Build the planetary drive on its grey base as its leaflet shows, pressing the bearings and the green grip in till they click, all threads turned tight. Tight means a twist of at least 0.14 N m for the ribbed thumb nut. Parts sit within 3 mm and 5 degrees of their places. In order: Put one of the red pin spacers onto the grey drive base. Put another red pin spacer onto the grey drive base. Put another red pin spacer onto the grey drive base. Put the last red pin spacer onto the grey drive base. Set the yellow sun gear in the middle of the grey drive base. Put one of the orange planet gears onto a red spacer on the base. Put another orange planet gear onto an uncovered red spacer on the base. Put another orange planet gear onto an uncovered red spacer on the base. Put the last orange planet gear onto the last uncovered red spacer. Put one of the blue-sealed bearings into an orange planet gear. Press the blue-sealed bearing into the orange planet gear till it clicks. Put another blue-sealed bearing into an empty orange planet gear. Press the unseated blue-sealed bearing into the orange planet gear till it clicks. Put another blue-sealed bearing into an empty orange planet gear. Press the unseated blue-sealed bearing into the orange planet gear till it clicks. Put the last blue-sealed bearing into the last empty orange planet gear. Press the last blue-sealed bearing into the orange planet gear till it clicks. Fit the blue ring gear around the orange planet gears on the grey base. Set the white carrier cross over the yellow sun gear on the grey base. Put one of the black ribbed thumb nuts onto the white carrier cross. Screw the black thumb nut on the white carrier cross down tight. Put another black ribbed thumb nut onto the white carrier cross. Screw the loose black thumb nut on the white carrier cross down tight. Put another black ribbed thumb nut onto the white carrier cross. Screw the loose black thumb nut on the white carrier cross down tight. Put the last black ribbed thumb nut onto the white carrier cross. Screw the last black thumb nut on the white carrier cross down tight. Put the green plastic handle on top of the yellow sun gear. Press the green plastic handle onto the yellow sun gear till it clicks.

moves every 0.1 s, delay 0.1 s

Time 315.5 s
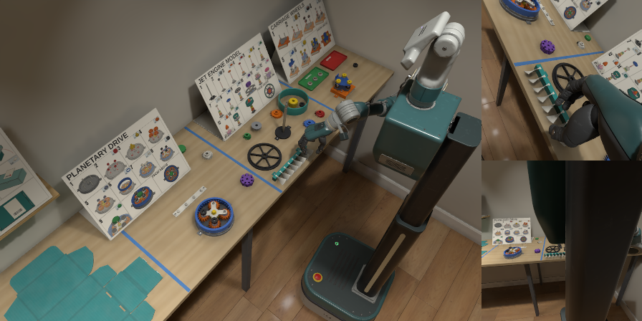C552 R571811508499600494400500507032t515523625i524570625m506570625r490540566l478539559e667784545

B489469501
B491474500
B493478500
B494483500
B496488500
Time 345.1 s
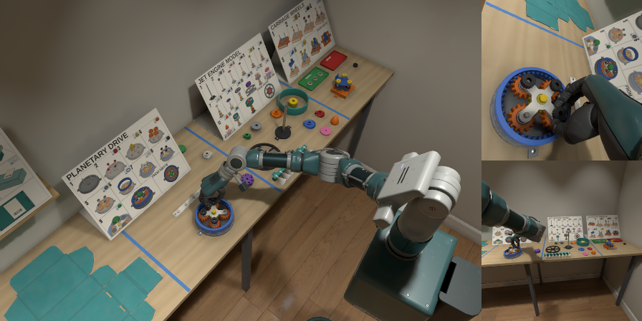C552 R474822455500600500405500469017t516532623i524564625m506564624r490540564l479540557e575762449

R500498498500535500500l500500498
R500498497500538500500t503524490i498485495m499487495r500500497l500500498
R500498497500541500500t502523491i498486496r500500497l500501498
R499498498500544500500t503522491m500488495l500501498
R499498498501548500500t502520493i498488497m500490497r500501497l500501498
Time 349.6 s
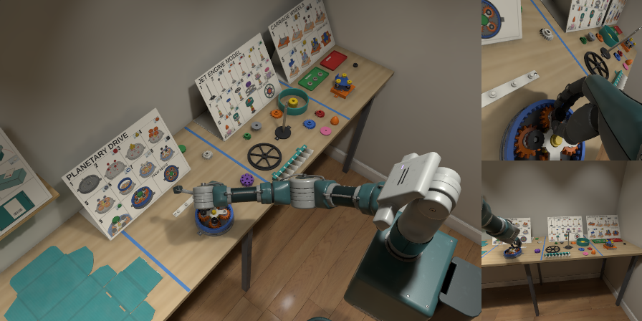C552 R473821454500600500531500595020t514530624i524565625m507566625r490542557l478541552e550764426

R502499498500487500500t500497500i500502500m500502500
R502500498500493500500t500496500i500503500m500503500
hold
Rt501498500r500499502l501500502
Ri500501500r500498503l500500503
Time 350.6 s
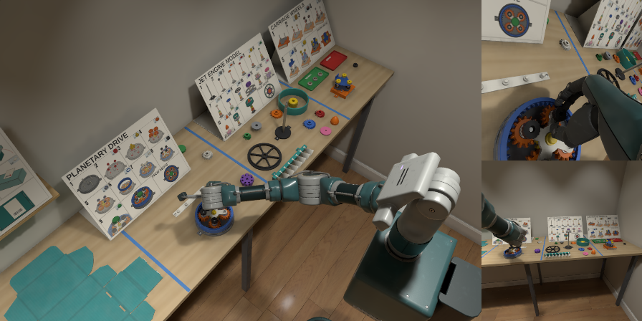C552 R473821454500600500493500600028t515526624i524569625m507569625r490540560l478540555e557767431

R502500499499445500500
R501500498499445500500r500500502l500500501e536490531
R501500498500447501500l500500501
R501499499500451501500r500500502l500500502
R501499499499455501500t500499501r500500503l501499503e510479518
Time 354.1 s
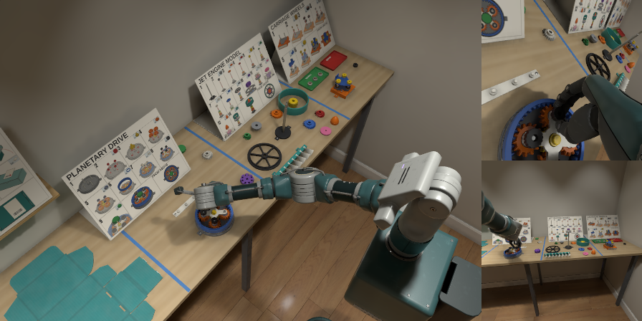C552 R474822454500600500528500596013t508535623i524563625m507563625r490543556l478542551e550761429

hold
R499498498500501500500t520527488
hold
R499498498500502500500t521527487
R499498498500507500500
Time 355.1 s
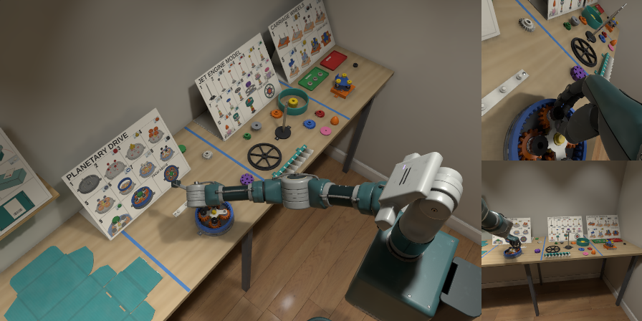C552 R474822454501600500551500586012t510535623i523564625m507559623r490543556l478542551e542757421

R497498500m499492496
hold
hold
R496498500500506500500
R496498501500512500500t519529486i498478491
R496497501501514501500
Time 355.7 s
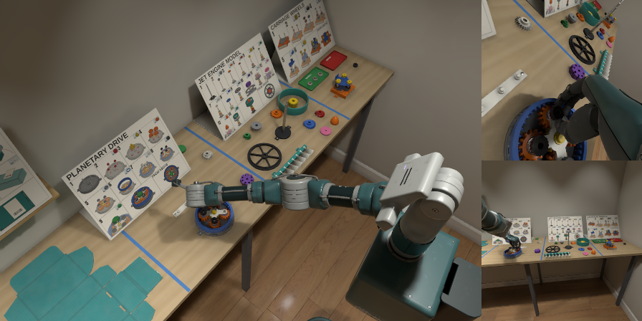C552 R474822453500600500553500585011t510536622i523565625m506558623r490543556l478542551e540755419

R498497500501510501500
Rt510527488i496484494m500490495
Rt509525489m500492496
Rt510523490m500493497
Rt511521491m500494497
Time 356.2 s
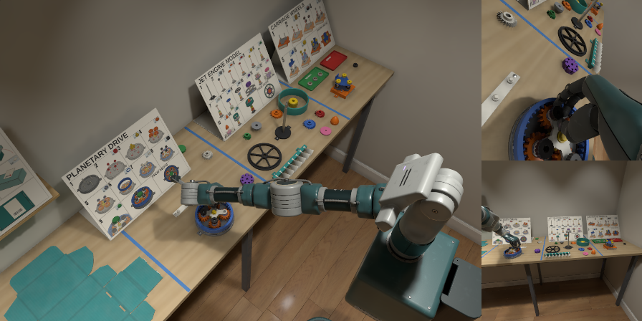C552 R474822453501600500566499575008t507538622i524564625m506557622r490543556l478542551e533748410

Rt510517494i498487496m500495498
Rt504507498i499495499m500498499
R498496501500500501500t500499500i500501500m500501500
Rt500499500
R499497500t501499500i500502500m500501500
Rt502499500i500502500m500501499
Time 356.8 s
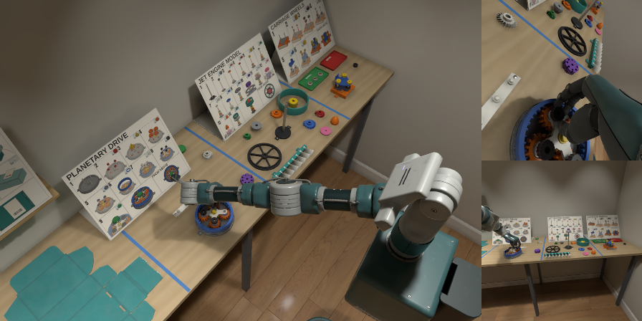C552 R474822454500600500567500575013t504535622i524566625m505560623r490543556l478542551e532747410

Rt503494501i500505500m501504500r500499501l500500501
Rt507488502i500506500m501508501r500498504l500498504
Rt510487502i500503500m501510502l500499503
Rt507493501m501509501r500499507l501498505
Ri500499500m501503501r500499505l500500503
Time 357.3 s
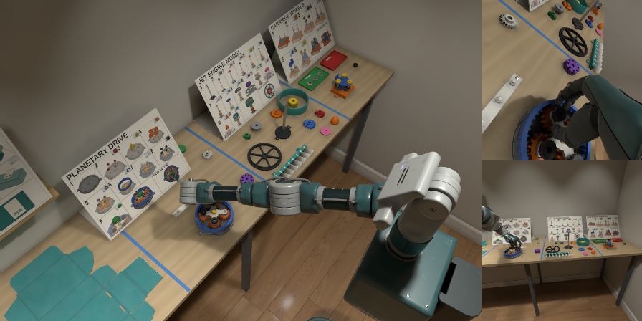C552 R473821454500600500566500575033t513523624i524572625m506571625r490541559l478541554e533747410

R503495498t501501500m500499500r500500504l500500503
R503491498m500497500r500500502l500500502
R503486499r500500502e508502520
R504482499t500498500i500502500m500502500e509498524
R514482506l501500501e519503535
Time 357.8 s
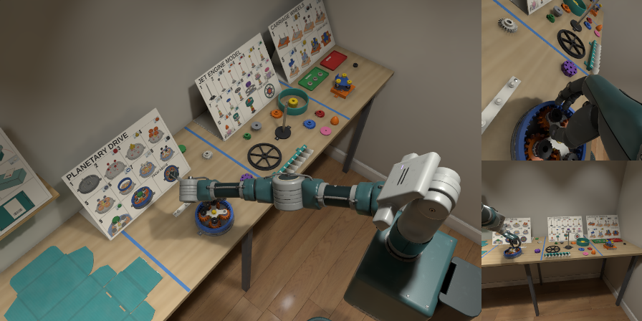C552 R473817454500600500566500575032t515523624i524571625m507571625r490540565l478540558e535749416

R526484514500499500500
R539488524500497500500
R547492531499495500500l500499501
R552496534499493500500
R553498534500491499500e556502541
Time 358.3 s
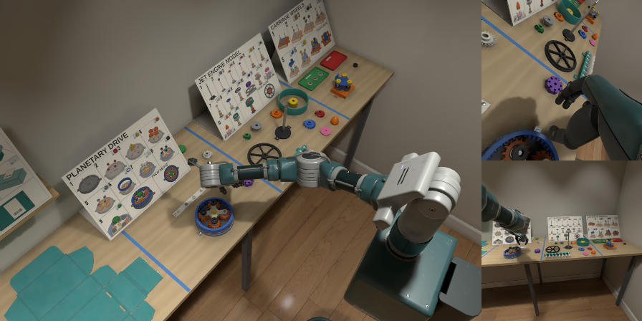C552 R491811466500600500562500578037t514521624i524573625m507573625r490540566l479539559e555754440

R552499534500491499500
R552500534499491500500
R552500534500491500500
R552499534500490500500
R552499534500490500500e556483518
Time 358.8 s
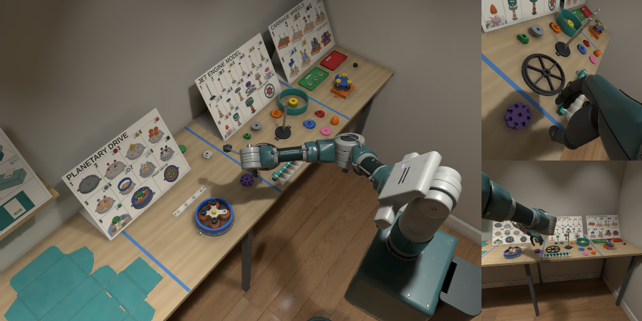C552 R519811485500600500548500588037t514521624i524573625m507573625r490540566l478539560e587754458

R552499535500491500500
R552499535500491500500
R552499534500491500500
R553499534500491500500
R553499535500491500500
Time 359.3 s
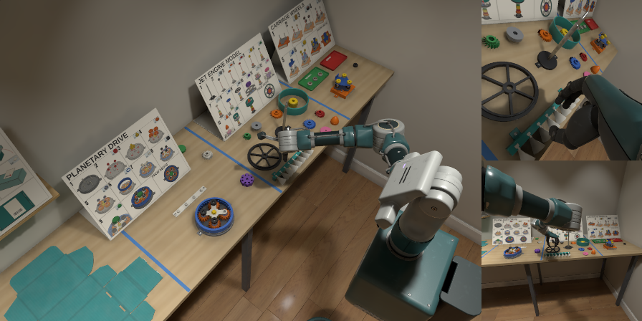C552 R548811505500600500532500595037t514521624i524573625m507573625r490540566l478539560e617744465

R552499535500491500500
R552499535500491500500
R552499535500491500500
R553499535501491500500
R552499535501491501500
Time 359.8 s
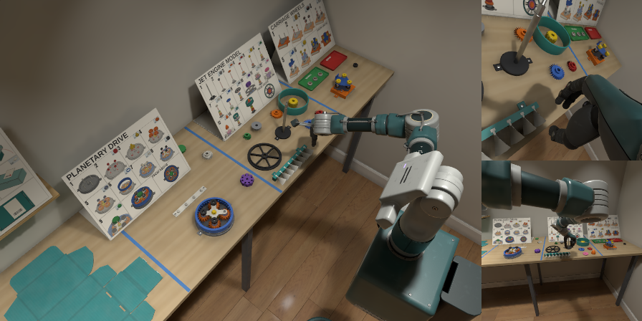C552 R576811524500600500515500599037t514521624i524573625m507573625r490540566l478539560e639732462

R552499534500492501500
R549498532500494500500
R544498529501496500500
R534499522501498500500
R523499515
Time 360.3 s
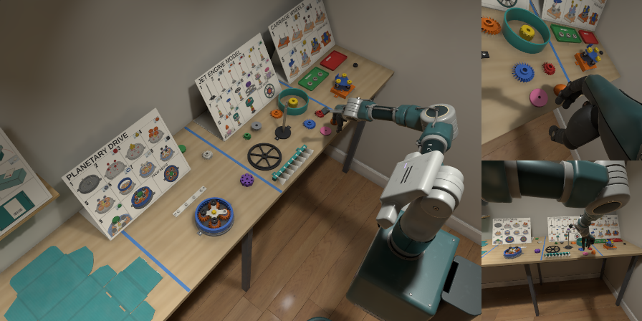C552 R600811541500600500503500600037t514521624i524573625m507573625r490540566l478539560e648724459

R512499507
hold
hold
hold
hold
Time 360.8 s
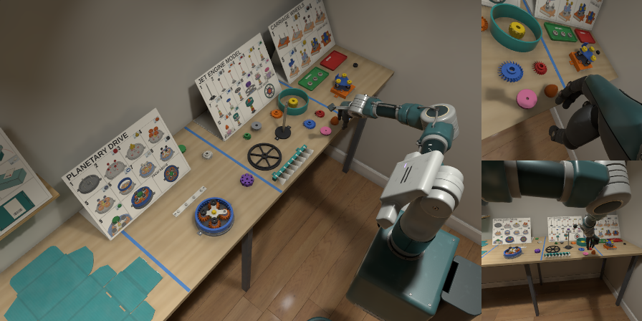C552 R606811545500600500503500600037t514521624i524573625m507573625r490540566l478539560e648723459

hold
R500499497
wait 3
B500498500
B501495500
B503492500
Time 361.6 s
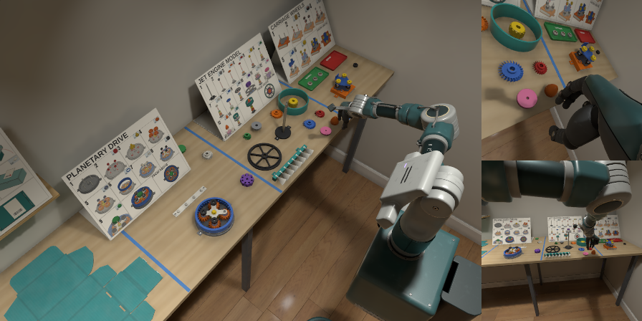C552 R606811545500600500503500600037t514521624i524573625m507573625r490540566l478539560e649723459

B504488500
B505484500
B506480500
B508477500
B509474500
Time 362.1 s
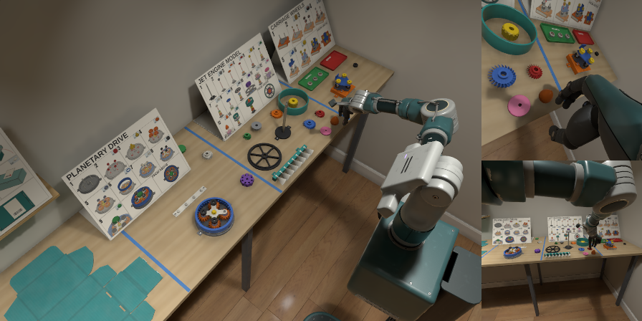C552 R609811552500600500503500600037t514521624i524573625m507573625r490540566l478539560e650723466

B509471500
B510468500
B511465500
B512463500
B512461501
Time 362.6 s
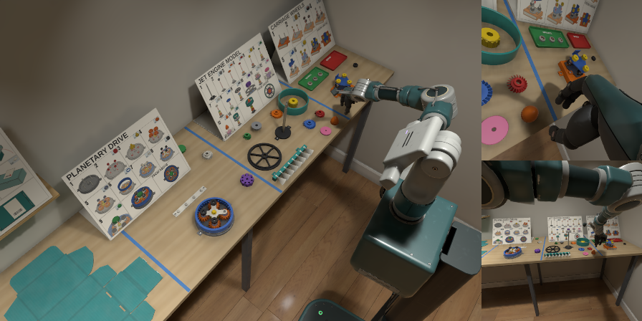C552 R613810569500600500503500600037t514521624i524573625m507573625r490540566l478539560e655723483

B513459501
B514457500
B514456500
R500499498 B514455500
B515454500
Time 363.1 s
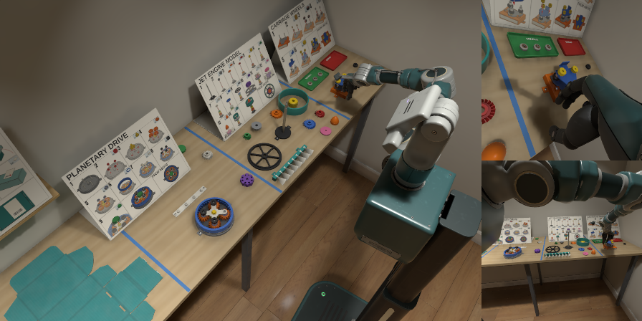C552 R619811591500600500503500600037t514521624i524573625m507573625r490540566l478539560e661723505

B515454500
B515454500
B514454500
B514454500
B514455501
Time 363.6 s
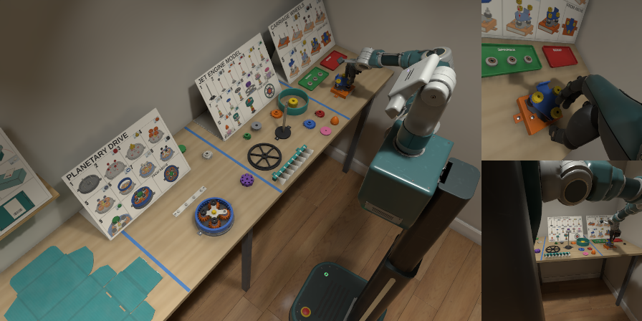C552 R626811616500600500503500600037t514521624i524573625m507573625r490540566l478539560e668723530

B514456501
B514458500
B513460500
B512462500
B511464500
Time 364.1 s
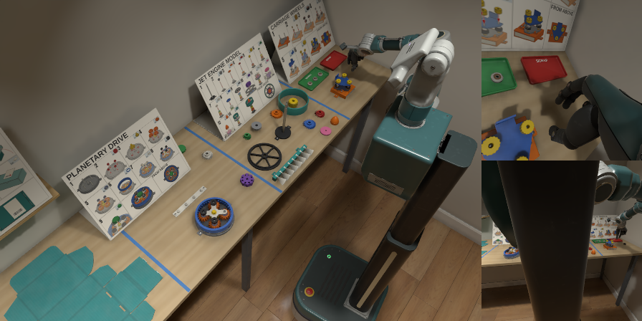C552 R632811638500600500503500600037t514521624i524573625m507573625r490540566l478539560e675723554

B511467500
B510469500
B509472500
B507476500
B506480500
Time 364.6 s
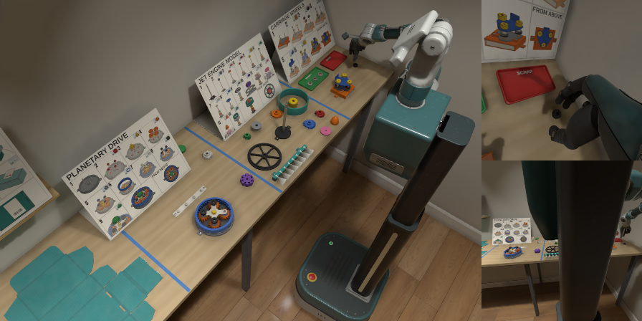C552 R637811658500600500503500600037t514521624i524573625m507573625r490540566l478539560e680723572

B505483500
B505486500
B504490500
B502494500
hold
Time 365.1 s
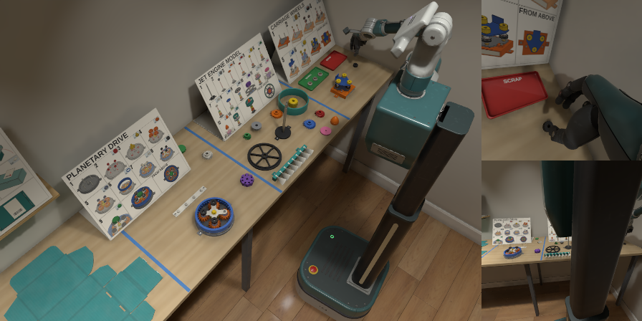C552 R640811667500600500503500600037t514521624i524573625m507573625r490540566l478539560e682723581

hold
hold
hold
hold
hold
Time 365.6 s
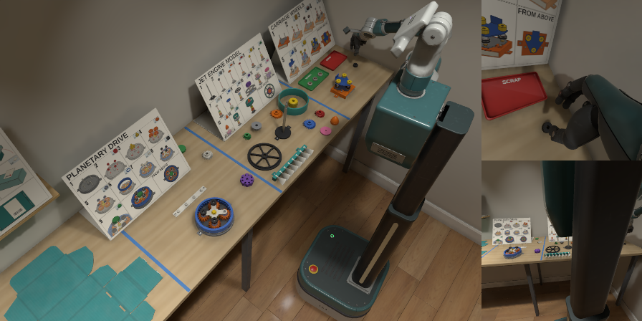C552 R640810667500600500503500600037t514521624i524573625m507573625r490540566l478539560e682723581

hold
hold
R507502496500501500500
R513508495500502500500
R515521495500502500500
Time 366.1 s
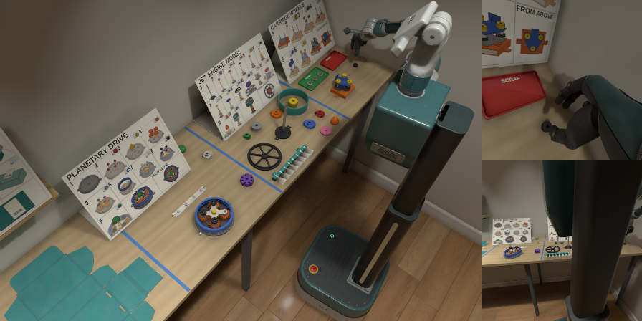C552 R641811667500600500503500600037t514521624i524573625m507573625r490540566l478539560e683723581

R512532495500502500500
R506531496500502500500
R502522497
R500510498
hold
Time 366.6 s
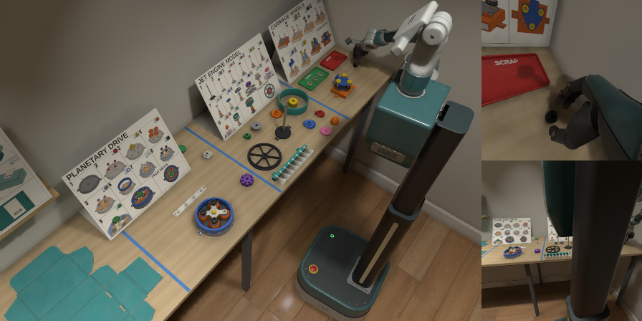C552 R646825665500600500506500600037t514521624i524573625m507573625r490540566l478539560e680728582

R500499498
hold
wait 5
R501503497
R502508498
R502512498
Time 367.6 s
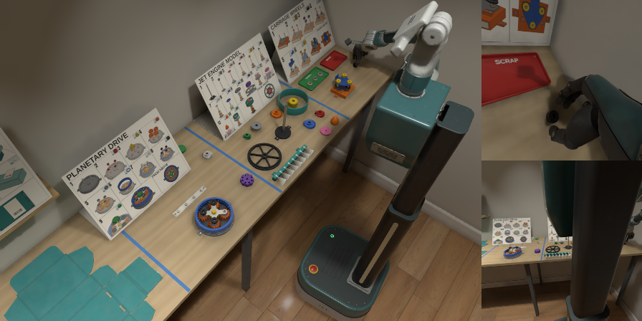C552 R646825666500600500506500600037t514521624i524573625m507573625r490540566l478539560e680729582

R501513498
R501511498
R500508498
hold
hold
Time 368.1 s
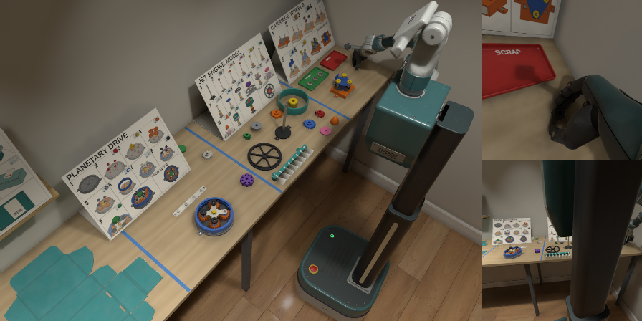C552 R646832666500600500506500600037t514521624i524573625m507573625r490540566l478539560e677734582

hold
Rt501504500i500494500m500495500
Rt501510500i500489500m500489500
Rt500511501i499488500m500488500
Rt500502500i499498500m500499500
Rt500507499i499496499m500498499r500500499l501500498
